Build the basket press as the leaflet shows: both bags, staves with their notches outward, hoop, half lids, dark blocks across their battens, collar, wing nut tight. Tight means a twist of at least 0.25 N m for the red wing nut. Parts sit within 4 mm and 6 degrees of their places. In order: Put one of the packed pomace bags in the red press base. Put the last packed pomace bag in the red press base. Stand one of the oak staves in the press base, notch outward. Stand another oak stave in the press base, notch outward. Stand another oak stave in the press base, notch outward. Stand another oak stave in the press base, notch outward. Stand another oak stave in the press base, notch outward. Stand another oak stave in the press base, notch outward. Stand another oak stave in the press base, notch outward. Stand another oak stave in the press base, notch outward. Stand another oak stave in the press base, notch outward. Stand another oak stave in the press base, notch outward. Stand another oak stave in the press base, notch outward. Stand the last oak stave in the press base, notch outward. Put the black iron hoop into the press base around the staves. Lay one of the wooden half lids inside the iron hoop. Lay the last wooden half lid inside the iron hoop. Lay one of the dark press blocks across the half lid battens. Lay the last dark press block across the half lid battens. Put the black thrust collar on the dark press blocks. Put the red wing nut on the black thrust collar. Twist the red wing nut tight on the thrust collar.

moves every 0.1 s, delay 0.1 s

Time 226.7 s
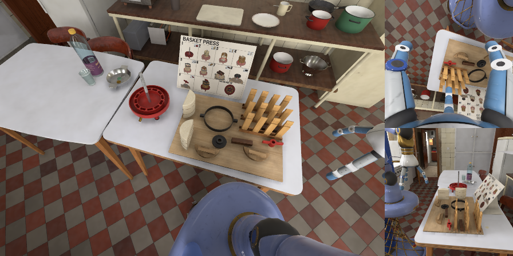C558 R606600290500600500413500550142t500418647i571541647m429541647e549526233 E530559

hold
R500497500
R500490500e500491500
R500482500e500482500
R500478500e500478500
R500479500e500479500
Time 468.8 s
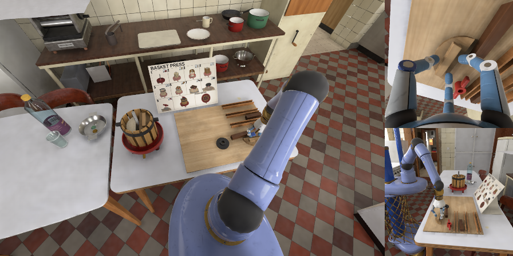C554 R593694378500600500481500598043t500470646i526515646m474515646e571567332 E487554

hold
hold
Rt500502500i499499500m502499500
Rt500504500i497498500m504498500
hold
Rt500504500i497499500m504498500
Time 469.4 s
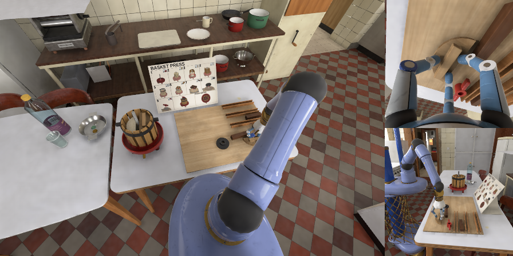C554 R593695378500600500481500598039t500473646i524514646m477514647e572569333 E487554

Rt500504500i497499500m504497500
Rt500504500i497499500m504497500
Rt500504500i497498500m504497500
Rt500504500i497498500m504498500
Rt500499500i497498500m504498500
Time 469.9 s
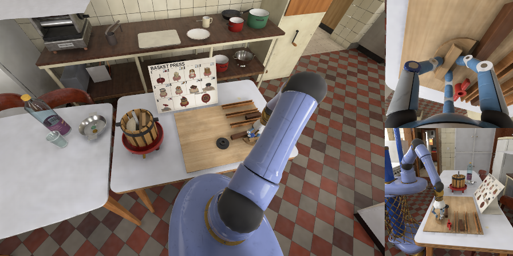C554 R593695378500600500481500598028t500478646i520512646m482510647e572569333 E487554

Ri497498501m500500499
Ri497498501m499500500
Ri496498500
Ri495497499m499500500
Ri495497499
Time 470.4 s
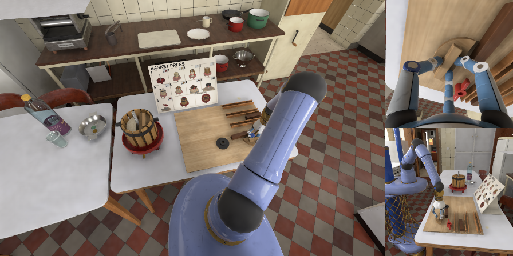C554 R593695378500600500481500598026t500477646i516510647m482510647e572569333 E487554

Ri495497500
Rt500503499i497498498m504498498
Rt500509497i492495495m510494495
Rt500513494i488491491m515491492
Rt500513494i489491492
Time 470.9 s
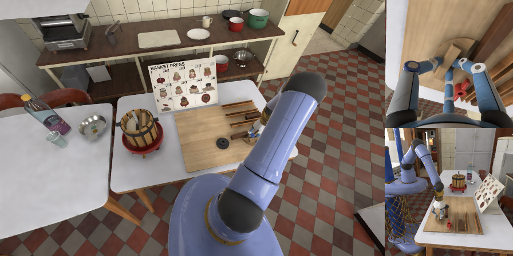C554 R593695378500600500481500598017t500478646i510508645m488508644e572569333 E487554

Rt500513494i491490494m508493496
Ri495490496m503493498
hold
Ri496489495m502492497
R500498500
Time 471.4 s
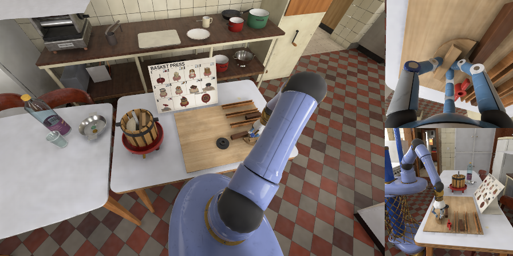C554 R593695378500600500481500598012t500479646i507507644m492507643e572569333 E487554

R500486500
R498473500i497488496m502492498e497481488
R488464500500503500500
R475462500500507500500
R459467500500511500500t500513495i491493494m507494495
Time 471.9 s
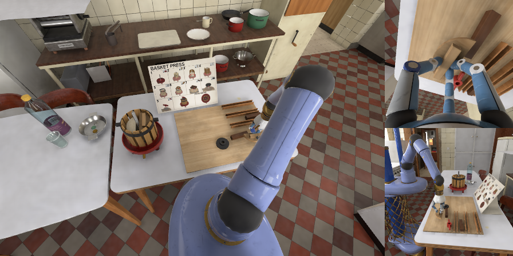C554 R589683378500600500484500599012t500478646i507506644m492507643e569562329 E487554

R449474500499513500500
R446478500499514501500
R444479500499515501500
R444480500499515501500
R444480500500515501500
